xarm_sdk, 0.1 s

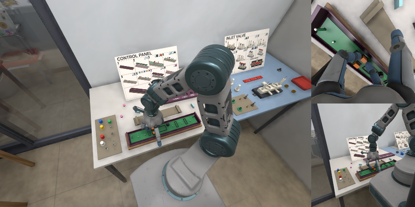R 353 7 55, 0 -1 -100, -3 -100 1, 23, tips 0 -20 158, 104 0 153, 0 22 158, -104 0 153. Base. Head -23 52. Camera 9 134 759, 56 -24 -79, -39 -92 0
arm.set_servo_cartesian([352.8, 7.4, 54.9, 179.6, 0.0, -1.8])
arm.set_gripper_position(124)
arm.move_thumb(0.0, -20.1, 157.6)
arm.move_index(104.2, 0.0, 152.9)
arm.move_middle(0.0, 22.3, 157.7)
arm.move_ring(-104.1, 0.0, 152.9)
base.move(0.0, 0.0, 0.0)
head.move(-22.7, 52.4)

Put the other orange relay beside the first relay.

arm.set_servo_cartesian([352.8, 7.4, 59.9, 179.6, 0.0, -1.8])
arm.set_gripper_position(130)
arm.move_thumb(0.0, -21.7, 157.8)
arm.move_index(115.5, 0.0, 144.8)
arm.move_middle(0.0, 21.4, 157.6)
arm.move_ring(-115.4, 0.0, 144.8)
base.move(-0.2, 0.0, 0.0)
head.move(-22.6, 52.4)
